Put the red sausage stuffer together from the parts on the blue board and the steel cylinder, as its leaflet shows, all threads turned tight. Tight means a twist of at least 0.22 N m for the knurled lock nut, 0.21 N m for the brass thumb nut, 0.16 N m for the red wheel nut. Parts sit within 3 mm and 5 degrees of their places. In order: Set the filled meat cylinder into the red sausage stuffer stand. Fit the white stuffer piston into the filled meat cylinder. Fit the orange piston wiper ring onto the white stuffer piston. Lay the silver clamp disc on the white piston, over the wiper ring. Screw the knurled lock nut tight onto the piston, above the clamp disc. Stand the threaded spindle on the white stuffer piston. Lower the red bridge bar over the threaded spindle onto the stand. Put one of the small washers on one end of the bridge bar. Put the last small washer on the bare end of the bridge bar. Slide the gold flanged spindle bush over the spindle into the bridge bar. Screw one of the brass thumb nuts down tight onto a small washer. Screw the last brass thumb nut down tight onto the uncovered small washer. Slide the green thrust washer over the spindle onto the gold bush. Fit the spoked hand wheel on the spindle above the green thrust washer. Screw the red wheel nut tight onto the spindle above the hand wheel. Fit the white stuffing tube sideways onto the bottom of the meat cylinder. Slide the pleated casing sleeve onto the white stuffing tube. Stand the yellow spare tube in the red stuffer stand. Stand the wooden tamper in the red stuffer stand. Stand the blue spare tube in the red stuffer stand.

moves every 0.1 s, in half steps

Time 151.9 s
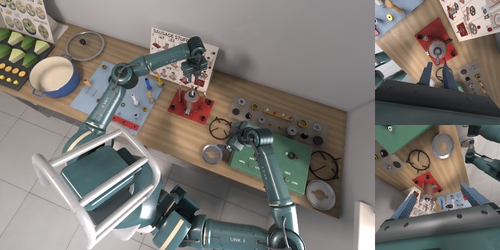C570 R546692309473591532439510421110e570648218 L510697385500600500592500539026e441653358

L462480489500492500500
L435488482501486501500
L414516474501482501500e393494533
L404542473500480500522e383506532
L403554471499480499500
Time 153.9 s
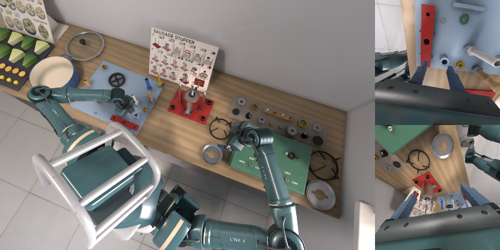C570 R546692309473591532439510421110e570648218 L419747357500600501548500588048e347676344

L421552476499484501500
L442536483499488501500
L472518491
hold
hold
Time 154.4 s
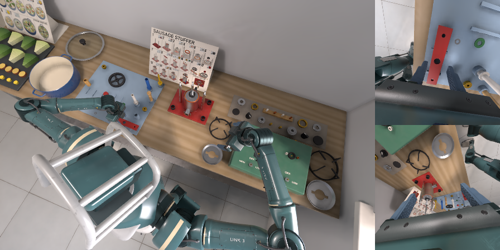C570 R546692309473591532439510421110e570648218 L406755353500600500540500592048e339677332

hold
L500516500501500499500
L500534500
L501542499
L503538500499502499500
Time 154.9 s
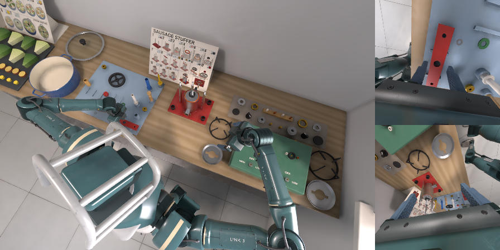C570 R546692309473591532439510421110e570648218 L407761353500600500540500592048e340677335

L501532501
L500524500
hold
hold
hold
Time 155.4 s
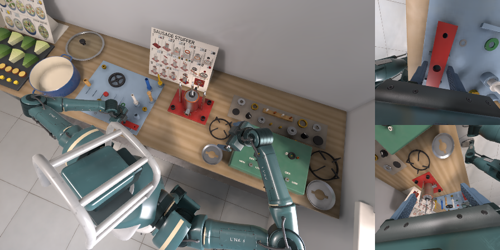C570 R546692309473591532439510421110e570648218 L407766353501600500541500591048e342677337

L500500500500500500460
L500500500500500500460
L500500500500500500460
L499500499500500500460
hold
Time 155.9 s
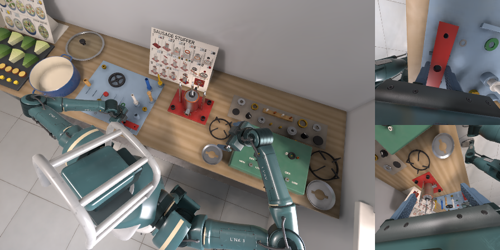C570 R546692309473591532439510421110e570648218 L407766353501600500541500591036e342677337

L500500500
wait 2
L501476501
L507450502
L534432506
L565426513
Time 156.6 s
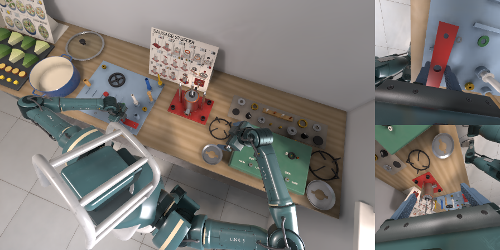C570 R546692309473591532439510421110e570648218 L409757354501600500541500591036e341676336

L586430520501498501500
L594436520
L596438519e579478576
L596440519e585468568
L597442520
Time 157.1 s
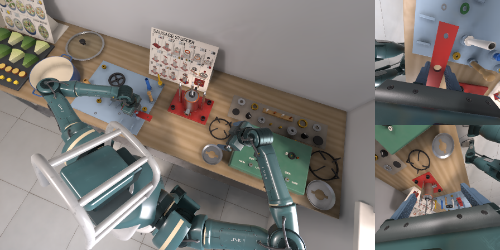C570 R546692310473591532439510421110e570648218 L434740359500600500540500592036e360672356

L597442520500498500500
L597440520
L597442520
L597442520
L597442520
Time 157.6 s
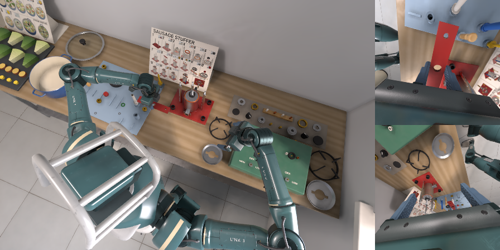C570 R546692310473591532439510421110e570648218 L460725365500600500539500592036e385664367

L596442519
L597440520500498500500e595466506
L597442520e596468499
L597442520e595470492
L597442520e596472485
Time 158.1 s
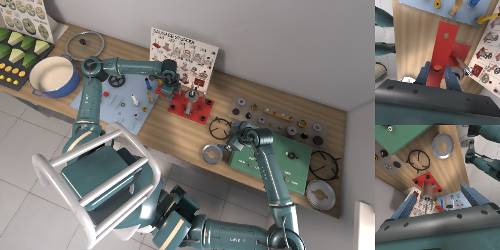C570 R546692310473591532439510421110e570648218 L486709370499600500538500592036e411656368

L596442519
L589448517
L573456515501498499500
L542474509
hold
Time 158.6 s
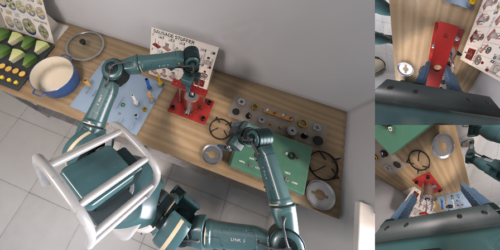C570 R546692309473591532439510421110e570648218 L506697374499600500537500593036e433651362

hold
hold
hold
hold
L508498520
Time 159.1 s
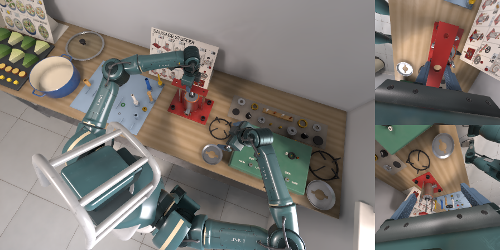C570 R546692309473591532439510421110e570648218 L506697374500600501537499593036e432651362

L518498539499502501500
L520500544
L518504539
L511510528
L508518517
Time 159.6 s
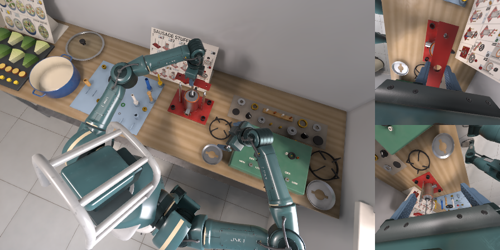C570 R546692309473591532439510421110e570648218 L510698384499600500538501592036e441653359

L504530507
L503540503
L500542500
L501536499
L501528499
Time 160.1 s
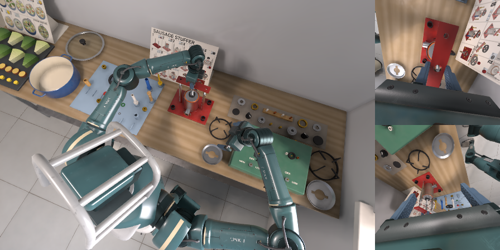C570 R546692310473591532439510421110e570648218 L511708385499600500538500592036e441658360

L500518500
L497510500
L497506500
L496504501
L497504503
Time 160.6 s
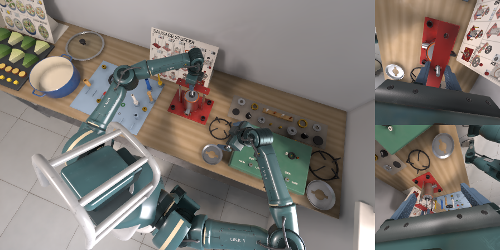C570 R546692309473591532439510421110e570648218 L510711385500600500538500592036e440659361

L499506501
L503506500
L503510500
L503512500
hold
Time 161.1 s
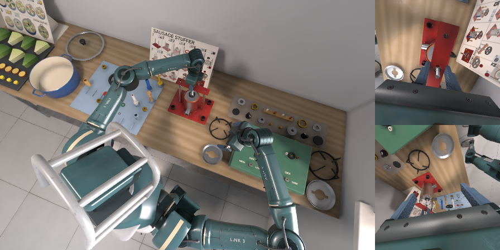C570 R546692309473591532439510421110e570648218 L510712385498600501538500592036e440660360

hold
hold
hold
L503498500
L503492500
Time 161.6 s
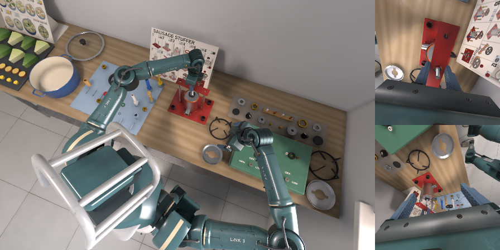C570 R546692309473591532439510421110e570648218 L510713385498600500538500592036e440660360

L503488500
L501484499
L504490499
L504498499
L503504500
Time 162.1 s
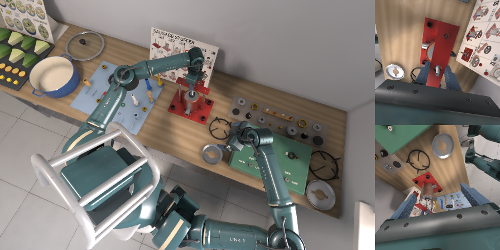C570 R546692309473591532439510421110e570648218 L510711385499600500538500592036e440659360

hold
L501504501
L501504501
L500504500
L500504500
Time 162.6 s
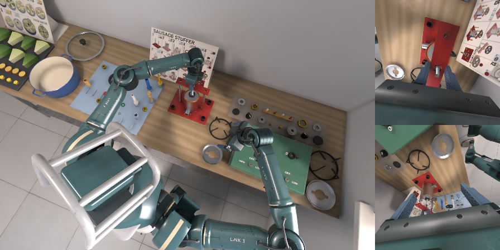C570 R546692309473591532439510421110e570648218 L510711385499600500538500592036e440660361

L499504499
L500504497
hold
L503502497
L504502499
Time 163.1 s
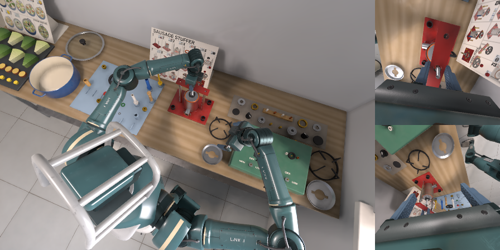C570 R546692310473591532439510421110e570648218 L510712385499600500538500593036e440660361

L506502500
L503502500
L503502500
hold
hold
L501494501497498491500
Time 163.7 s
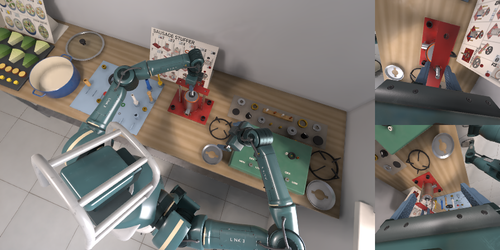C570 R546692309473591532439510421110e570648218 L510712385499600500538500592036e440660361

L501486501495498486500
hold
L503496500
L503502500
L501502501
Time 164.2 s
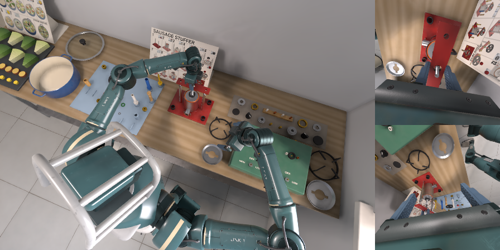C570 R546692309473591532439510421110e570648218 L511711385505600498537500593036e437660362

L499502504
L496502504
L494504500
hold
L496506496
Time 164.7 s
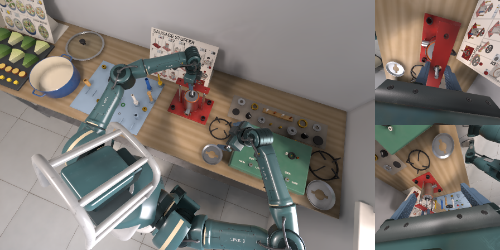C570 R546692309473591532439510421110e570648218 L510711385505600498537500593036e436660362

L499506496
L501508496
L504508496
L506510497
hold
